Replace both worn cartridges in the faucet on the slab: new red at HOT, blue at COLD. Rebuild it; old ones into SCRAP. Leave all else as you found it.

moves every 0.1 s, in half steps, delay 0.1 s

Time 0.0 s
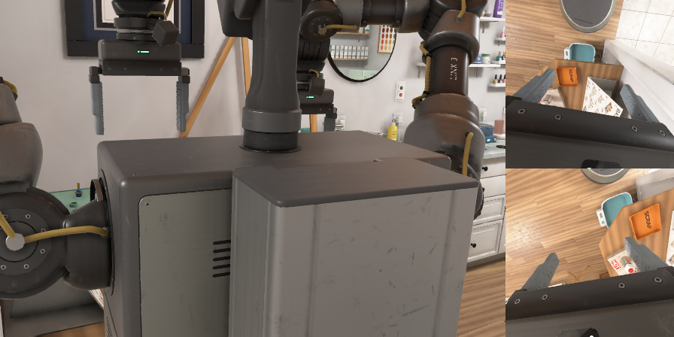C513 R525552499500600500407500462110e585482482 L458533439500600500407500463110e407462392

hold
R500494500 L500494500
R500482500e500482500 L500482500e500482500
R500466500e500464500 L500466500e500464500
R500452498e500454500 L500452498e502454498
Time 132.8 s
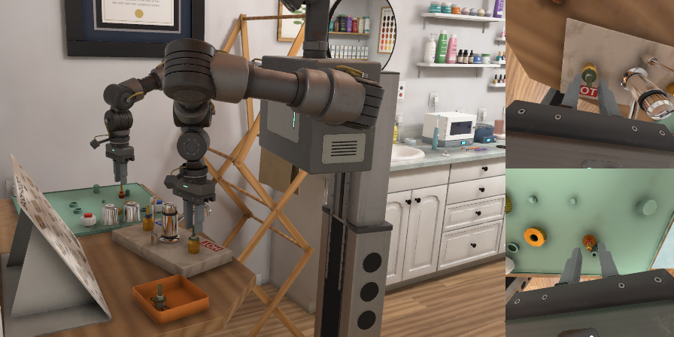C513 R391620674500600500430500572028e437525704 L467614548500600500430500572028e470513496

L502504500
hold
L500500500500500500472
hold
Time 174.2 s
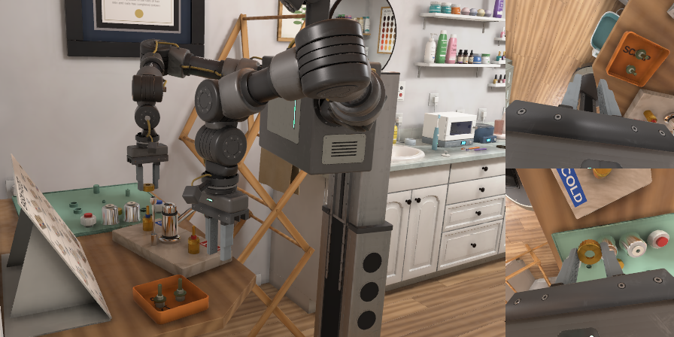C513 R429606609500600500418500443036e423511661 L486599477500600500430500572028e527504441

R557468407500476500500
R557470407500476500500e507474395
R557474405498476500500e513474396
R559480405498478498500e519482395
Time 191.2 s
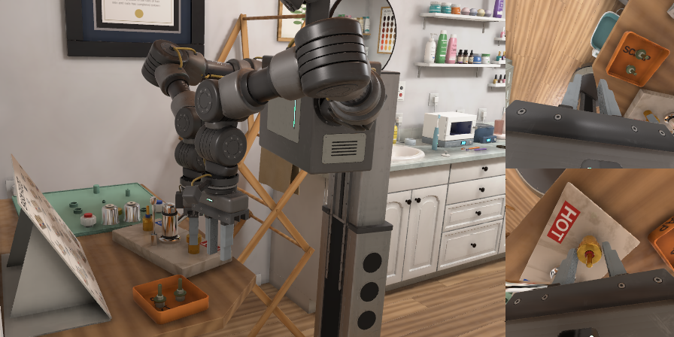C513 R467620548500600500506500400036e443515592 L486599477500600500430500572028e527504441

hold
hold
R500500500500524500500
R500500500500566500500
R500500500500596500500
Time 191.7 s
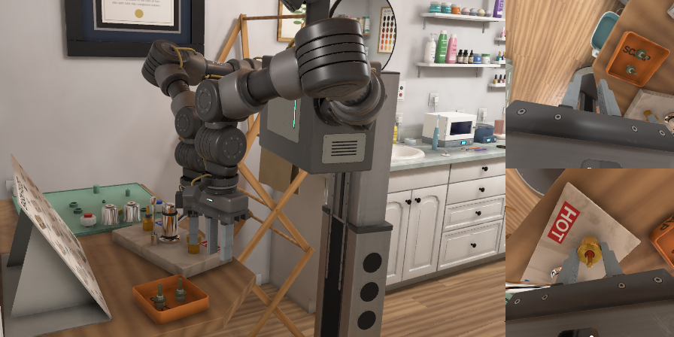C513 R467620548500600500494500400036e442516592 L486599477500600500430500572028e527504441

R500500500500606500500
R500500500500606500500
R500500500500606500500
R500500500500606500500
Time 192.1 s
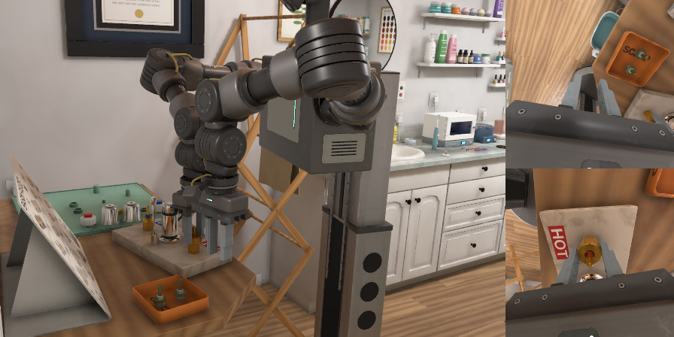C513 R467620548500600500427500432036e440522594 L486599477500600500430500572028e527504441

R500500500500606500500
R500500500500606500500
R500500500500608500500
R500500500500606500500e500502500 Le500498500
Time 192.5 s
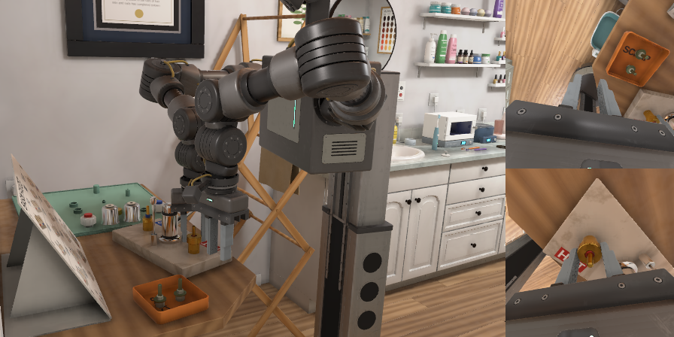C513 R467620548500600500400500503036e438528596 L486599477500600500430500572028e527504441

R500500500500606500500
R500500500500606500500e500496500
R500500500500606500500e502492498 Le500500500
R500500500500606500500
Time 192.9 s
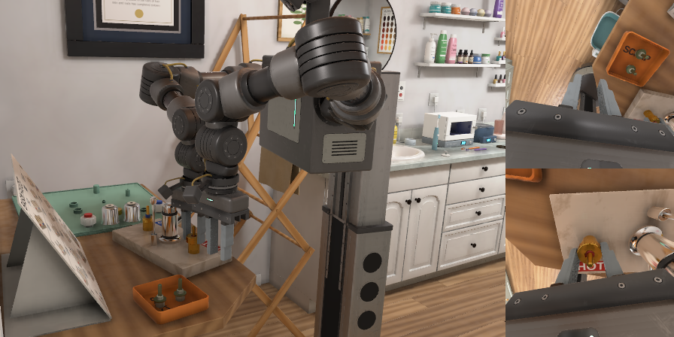C513 R467620548500600500430500572036e439527595 L486599477500600500430500572028e527503441

R500500500500608502500e500500498
R500500500500606502500e502496498 Le500500500
R500500500500608500500
R500500500500606500500e500496500
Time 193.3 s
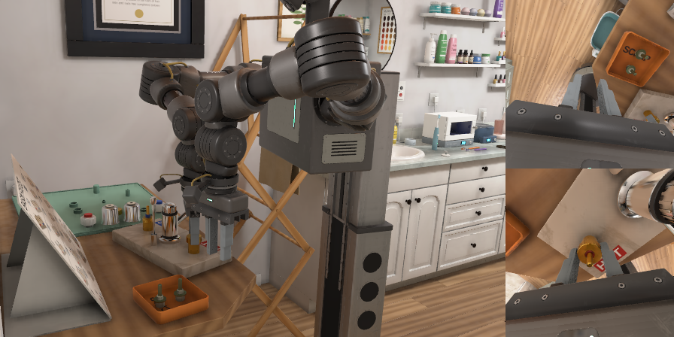C513 R467620548500600500501500600036e438528596 L486599477500600500430500572028e527503441

R500500500500606500500
R500500500500606500500e500498500 Le502502498
R500500500500608500500e500494498
R500500500500606500500
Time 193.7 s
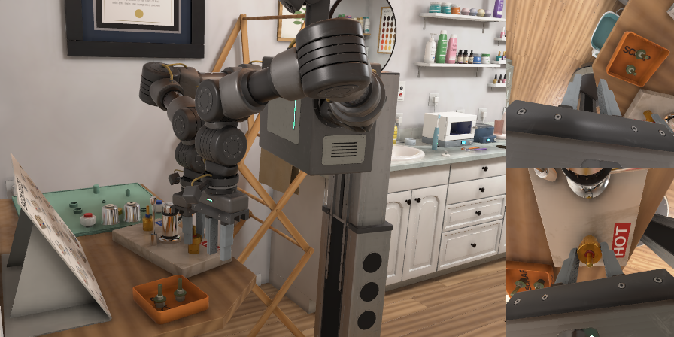C513 R467620548500600500570500571036e439527596 L486599477500600500430500572028e527504441

R500500500500608500500e502494500 Le500500500
R500500500500608500500
R500500500500606500500e498508502
R500500500500582500500
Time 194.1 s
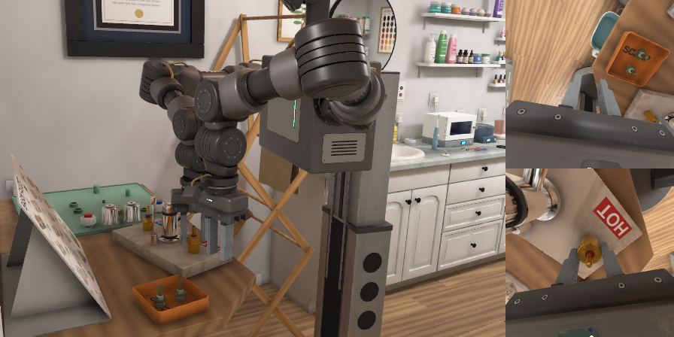C513 R467621548500600500600500501036e438528596 L486599477500600500430500572028e527504441

R500500500500542500500
hold
hold
R500500500500500500510
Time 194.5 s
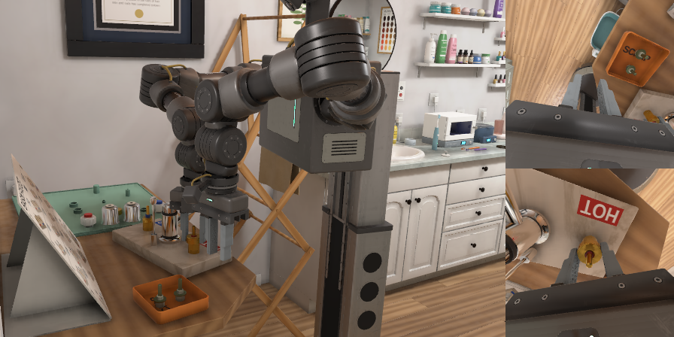C513 R467621548500600500596500473036e438529596 L486599477500600500430500572028e527504441

R500500500500500500509
hold
hold
R500498502500492500500
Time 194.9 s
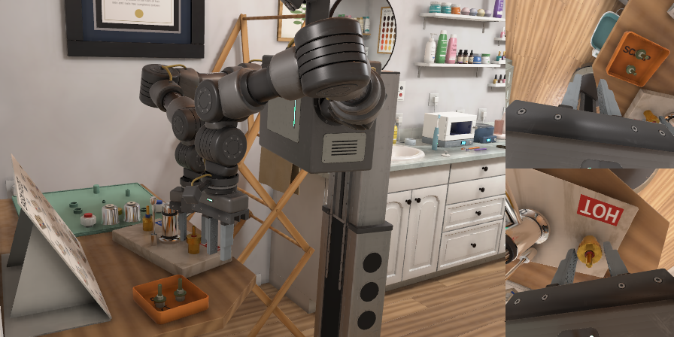C513 R467621548500600500596500473045e438529596 L486599477500600500430500572028e527504441

R500498502500456500500
R500500502500418500500
R500500500500398500500
R500500500500396500500e507476493
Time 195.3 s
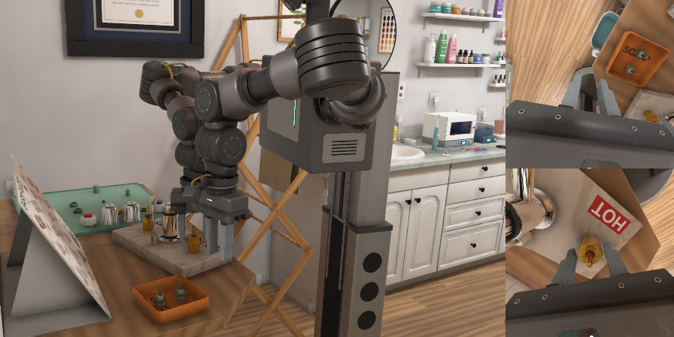C513 R467620548500600500599500512045e438527596 L486599477500600500430500572028e527504441

R500500500500394500500
R500500500500394500500
R500498500500394500500e507470493
R500500502500394500500
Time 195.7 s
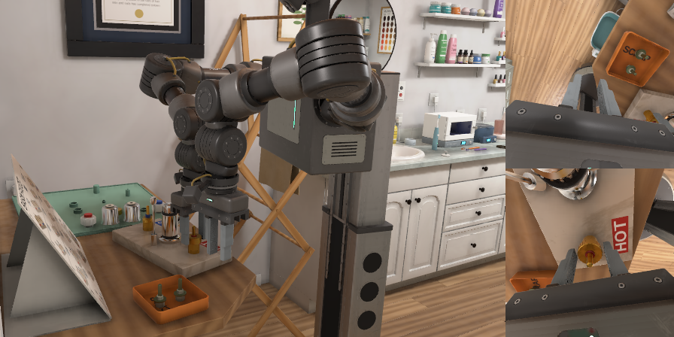C513 R467621548500600500563500578045e440523594 L486599477500600500430500572028e528504441

R500498500500394500500
R502500500500394500500e512472490
R500498500500394500500
R500500502500394500500e504494497
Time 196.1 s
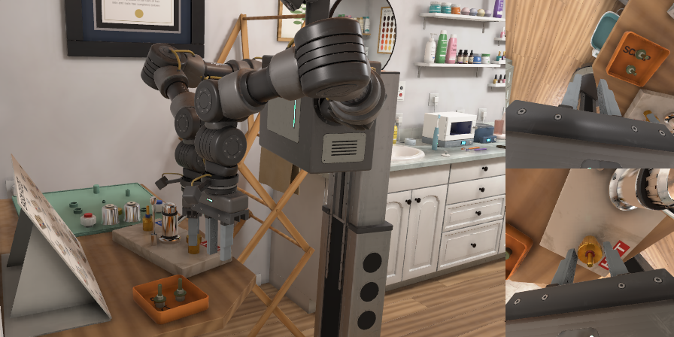C513 R467620548500600500480500598045e443515592 L486599477500600500430500572028e527504441

R500500500500394500500e496506503
R500500500500394500500e496508503
R500500500500394500500
R500500500500394500500e500502500
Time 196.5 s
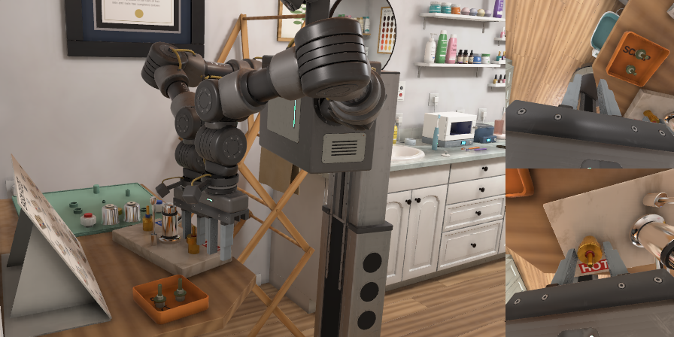C513 R467621548500600500418500557045e443516592 L486599477500600500430500572028e527504441

R500498500500394500500
R500500502500394500500e500502500
R500500502500394500500e500502500
R500500502500394500500
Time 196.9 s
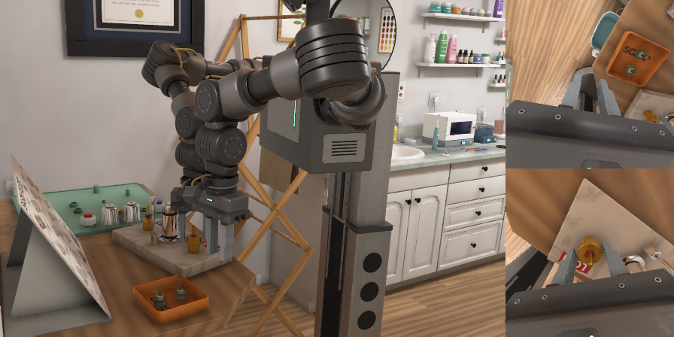C513 R467621548500600500401500483045e443516592 L486599477500600500430500572028e527504441

R500500500500394500500e500500500
R500500500500396500500e496508503
R500500500500394500500e496508503
R498500500500394500500
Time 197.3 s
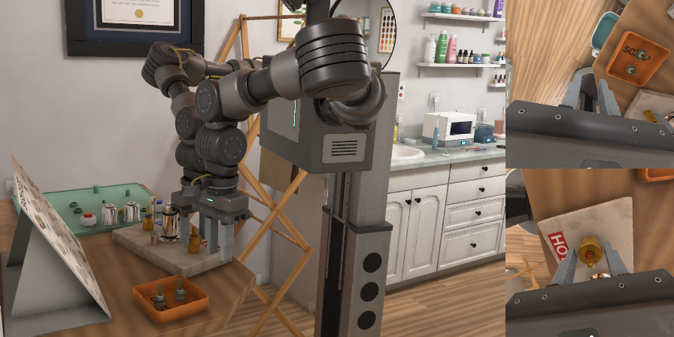C513 R467621548500600500441500419045e442516592 L486599477500600500430500572028e527504441

R500500500500394500500e500502500
R500498500500400500500
R500500500500436500500
R500500500500476500500
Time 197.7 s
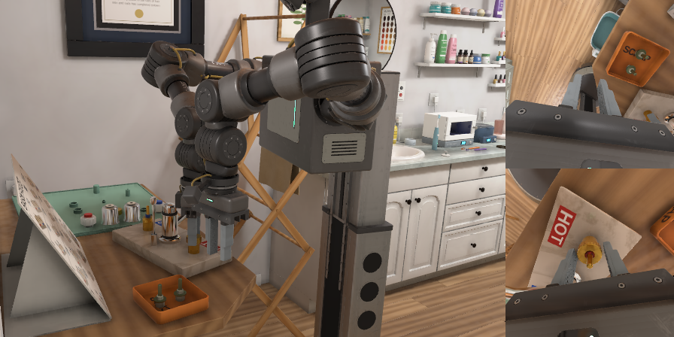C513 R467620548500600499500499400045e442515592 L486599477500600500430500572028e527504441

hold
hold
R500498502500500500481
hold
hold
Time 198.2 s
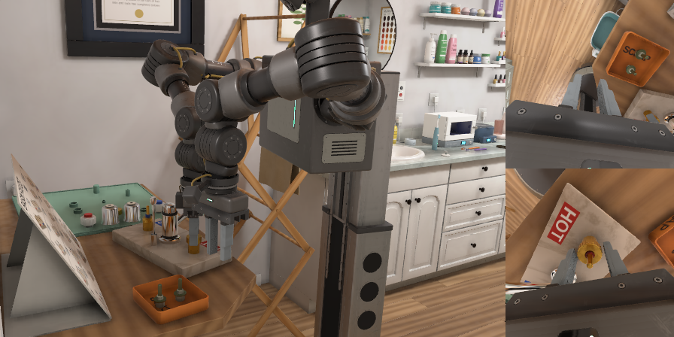C513 R467620548500600499505499400041e443514592 L486599477500600500430500572028e527504441

R500500500
hold
hold
R500500500502508500500
R500500500502544500500
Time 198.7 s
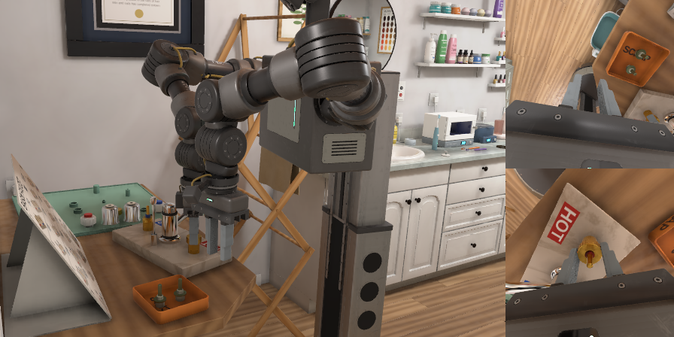C513 R467620548500600499504499400036e443514592 L486599477500600500430500572028e527504441

R500500500500582500500
R500500500500602500500
R500500500500606500500
R500500500500608500500
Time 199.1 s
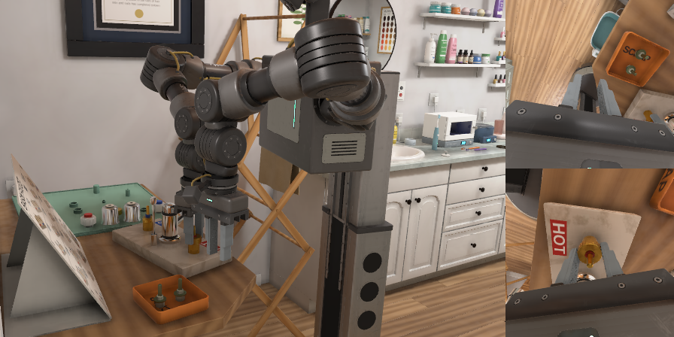C513 R467620548500600500448500415036e441518593 L486599477500600500430500572028e527504441

R500500500500608500500
R500500500500606500500
R500500502500606500500
R500500502500608500500
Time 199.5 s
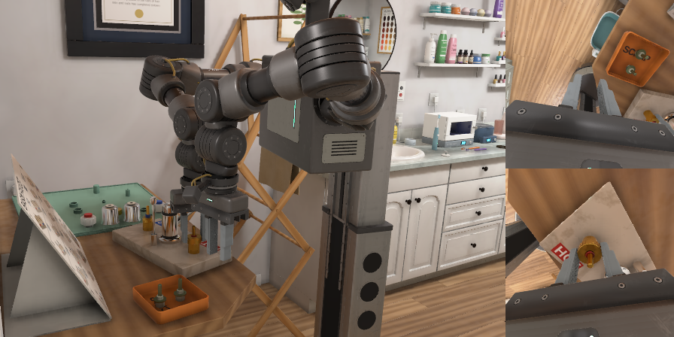C513 R467620548500600500401500486036e439525595 L486599477500600500430500572028e527504441

R500500502500606500500e495514505
R500500502500606500500e498500500
R500500502500606500500
R500500502500606500500e500498500 Le500498500
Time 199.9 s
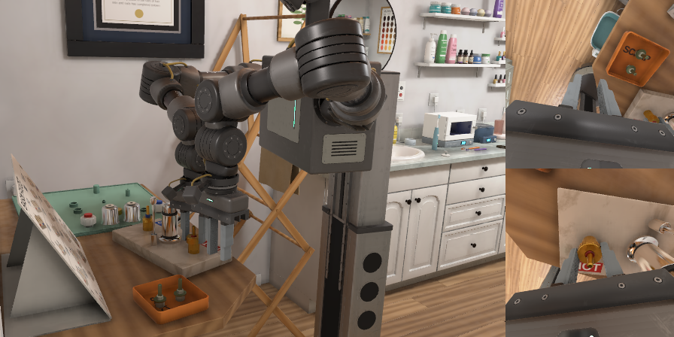C513 R467621548500600500419500559036e439528596 L486599477500600500430500572028e527503441

R500500502500606500500e500496500
R500500500500606500500e502494498 Le500502500
R500500500500606500500e500498500
R500500500500606500500
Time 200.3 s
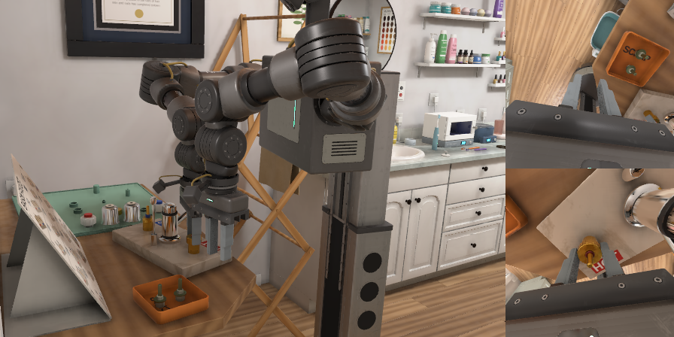C513 R467621548500600500484500599036e439527595 L486599477500600500430500572028e527504441

R500500500500606500500e500498500
R500500500500608500500
R500500500500604500500e498504500
R500500500500578500500e502494498 Le502502500
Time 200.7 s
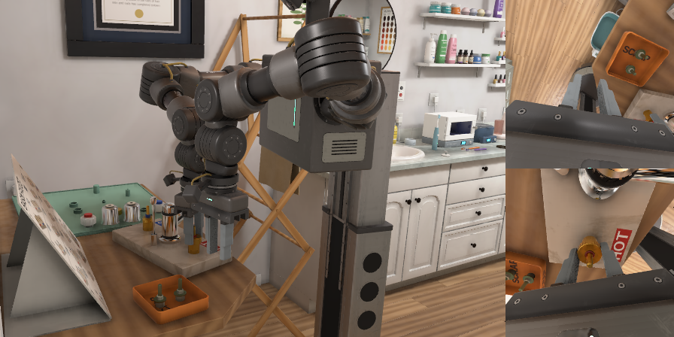C513 R467621548500600500557500582036e438528596 L486599477500600500430500572028e527504441

R500500500500554500500e502486498
R500500500500542500500
R500500500500540500500
R500500500500540500500
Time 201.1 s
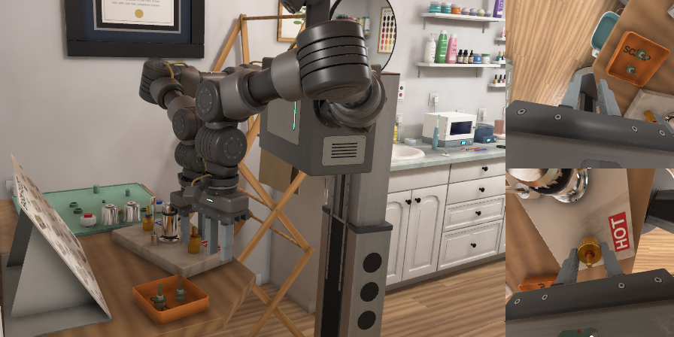C513 R467621548500600500580500560036e439527596 L486599477500600500430500572028e528504441

R500500500500538500500
R500500500500530500500
R500500500500496500500
hold
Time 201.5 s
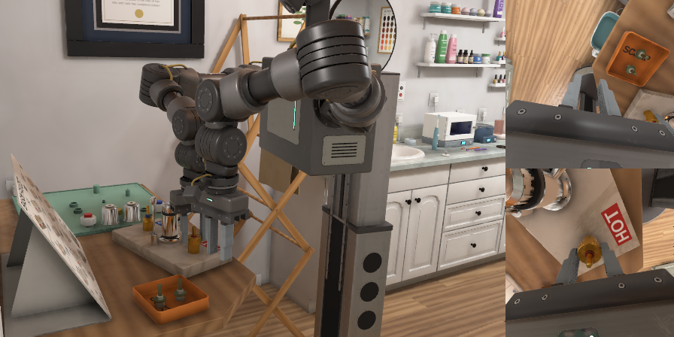C513 R467621548500600500590500544037e438529596 L486599477500600500430500572028e528504441

hold
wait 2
R500500500500498500518
hold
R500500500500500500500
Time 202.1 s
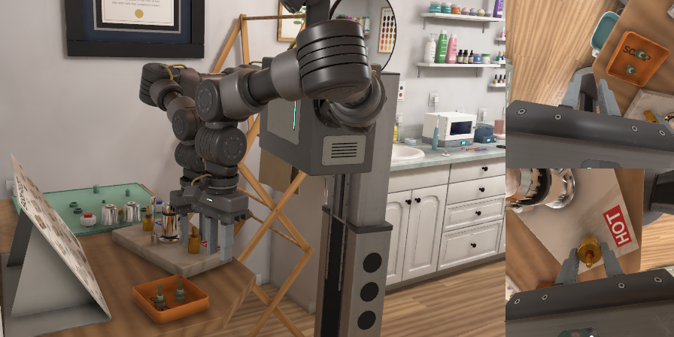C513 R467621548500600500588500548039e438528596 L486599477500600500430500572028e528504441

hold
R500496500500498500500
R500474500500486500500e504458497
R500446502500472500500e504426501
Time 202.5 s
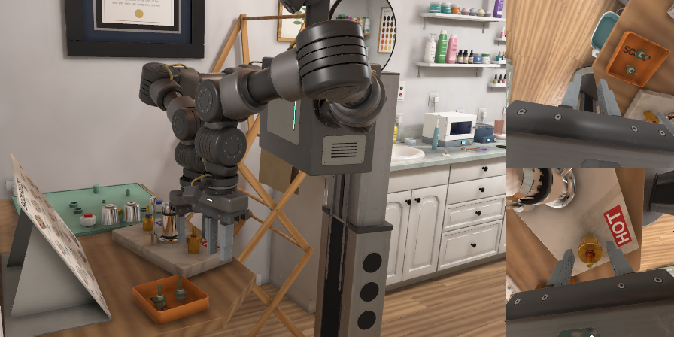C513 R467620548500600500587500549054e438528596 L486599477500600500430500572028e528504441

R499422504500464500500e505416507
R497412509500462500500
R484412525500462500500
R471424547500462500500
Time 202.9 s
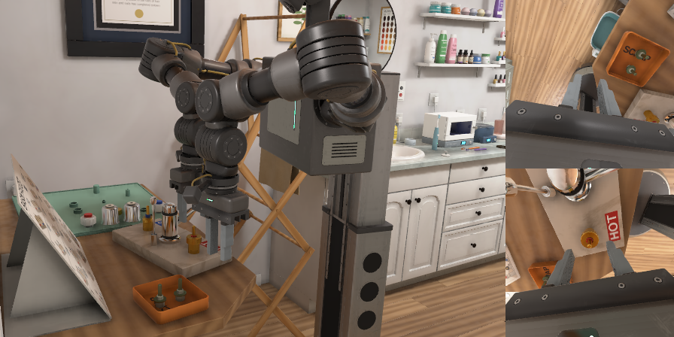C513 R466601550500600500569500572054e438509600 L486599477500600500430500572028e528504441

R459450568500462500500
R451476581502462500500
R444492587502462500500
R442498587500464500500
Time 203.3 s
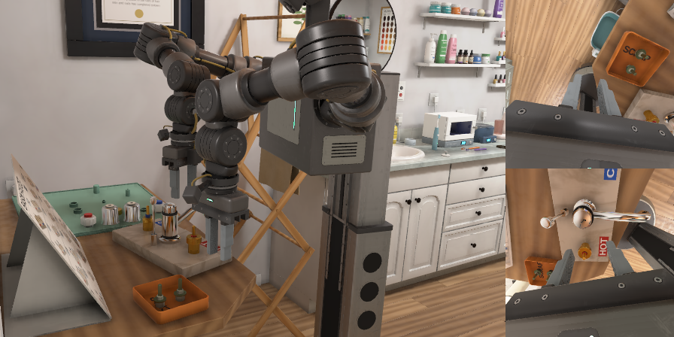C513 R456594566500600500547500588054e432502617 L486599477500600500430500572028e528504441

R439502581500464500500e473490594
R434502580502462500500e479490591
R432508576502462500500e482498586
R431514574500464500500e486504584
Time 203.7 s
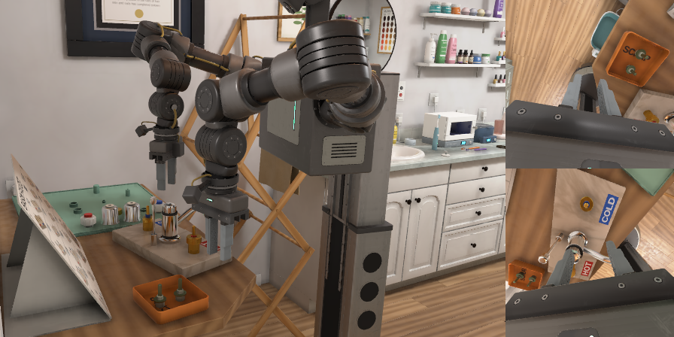C513 R442595583500600500521500598054e426501636 L486599477500600500430500572028e528504441

R431520574500462500500
R431524574500462500500
R433526574500462500500
R433528574500462500500e494530576
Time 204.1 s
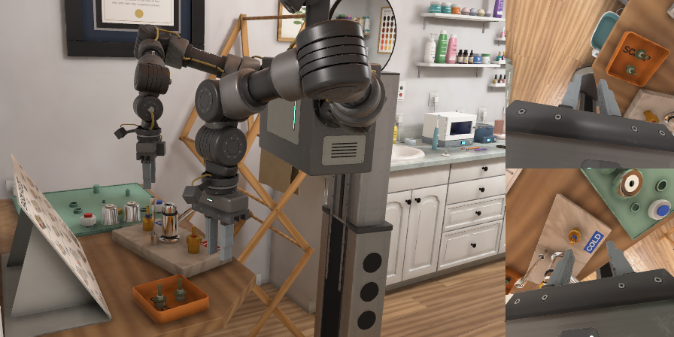C513 R427600598501600500494500600054e424504653 L486599477500600500430500572028e528504441

R433528574500462502500e499526565
R433528574500462502500
R433526572500462502500
R433528572500462500500
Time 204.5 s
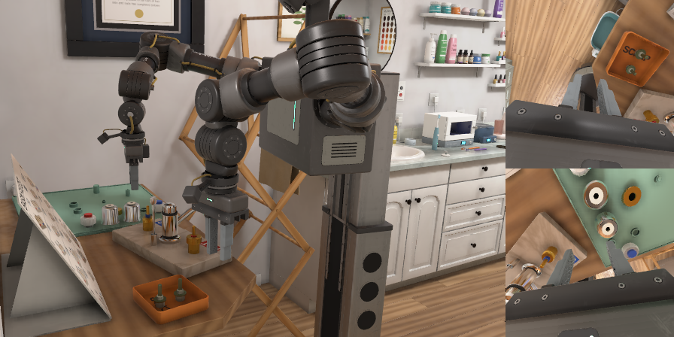C513 R413606613500600500467500594054e424509667 L486599477500600500430500572028e528504441

R433532572500462500500
R437536569500462500500
R449544557500462502500
R459552543500462502500
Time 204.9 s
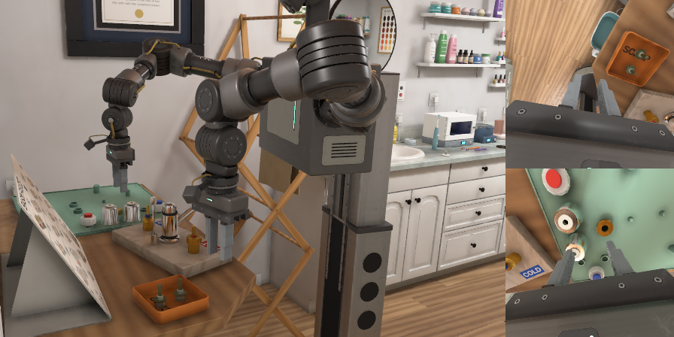C513 R400614627501600500442501582054e425514674 L486599477500600500430500572028e528504441

R474554527500462502500e495544505
R488550514500464500500e495548509
R497530505500476500500
R500512500
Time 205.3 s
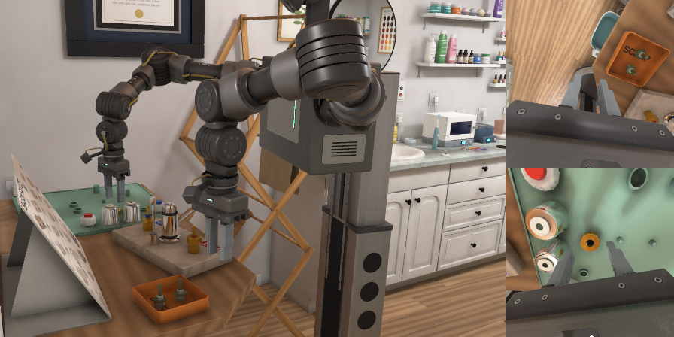C513 R397624631501600500425501566054e424522675 L486599477500600500430500572028e527504441

R500500498
hold
R500498500
hold
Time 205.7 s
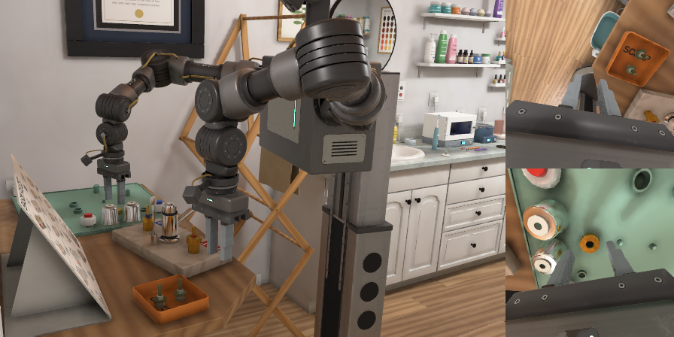C513 R397624631501600500424500565054e424522675 L486599477500600500430500572028e527504441

R500508502
R502522502
R502534502
R502536502
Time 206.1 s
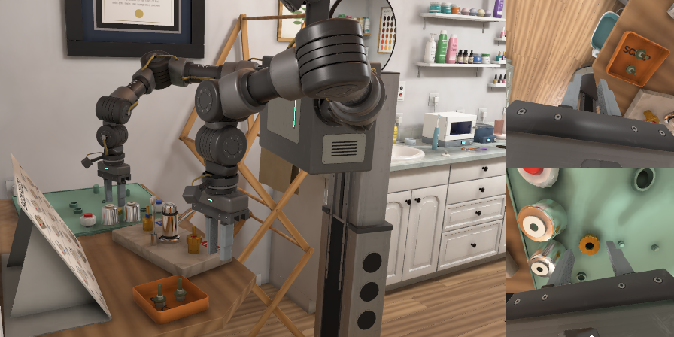C513 R397628632501600500424500565054e424524675 L486599477500600500430500572028e527504441

R502530500498500502500
R502524500
R500516502
hold
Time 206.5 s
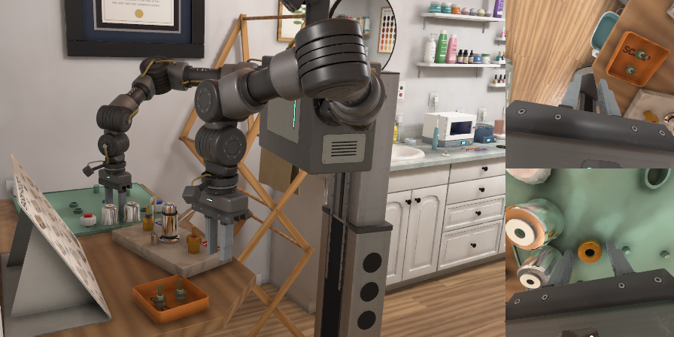C513 R397633632500600500424500565054e424528675 L486599477500600500430500572028e527504441

hold
R500498500500500500472
hold
R502500500
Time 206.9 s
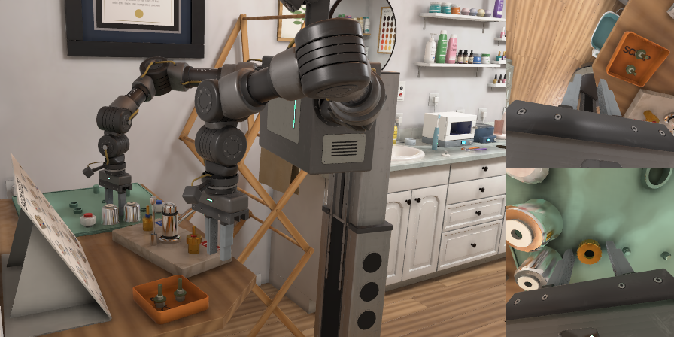C513 R397633632500600500424500565044e424528675 L486599477500600500430500572028e527504441

hold
hold
R500500500
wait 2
R500482500500486500500
R500462500500472500500
